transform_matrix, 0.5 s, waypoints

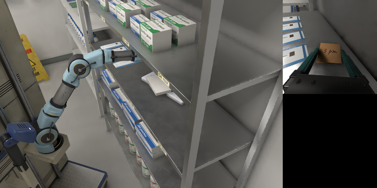R 761 -528 966, 80 24 -55, 29 -96 -1, 75. Camera -431 -924 1664, 73 29 -62, 34 -94 -4
matrix: 0.528 0.287 0.799 0.761 0.151 -0.958 0.244 -0.528 0.835 -0.008 -0.549 0.966; gripper: 0.075

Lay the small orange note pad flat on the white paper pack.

matrix: 0.549 0.097 0.830 0.730 0.046 -0.995 0.085 -0.557 0.834 -0.009 -0.551 0.993; gripper: 0.065
